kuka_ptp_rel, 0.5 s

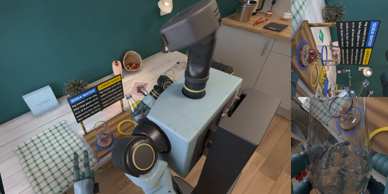R joints 1 36 -28 141 -128 70 -71, 341 -17 167, 25 73 -64, 62 -63 -47, 39, tips 19 -28 130, 19 27 130, -19 32 131, -19 -32 131. L joints -42 -10 46 128 109 -72 89, 312 309 166, 86 -51 -7, 3 -8 100, 112, tips 19 66 131, 19 -66 131, -19 -66 131, -19 66 131. Torso joints 710. Base. Camera -126 384 823, 53 -54 -65, -73 -68 -4

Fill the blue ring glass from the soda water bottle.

R: PTP_REL {A1 4.99, A2 -14.21, A3 -16.24, A4 -9.35, A5 -0.37, A6 -1.98, A7 -5.89}
R: GRIP(24.3)
L: PTP_REL {A1 0.03, A2 0.07, A3 0.00, A4 0.03, A5 -0.03, A6 0.05, A7 0.12}
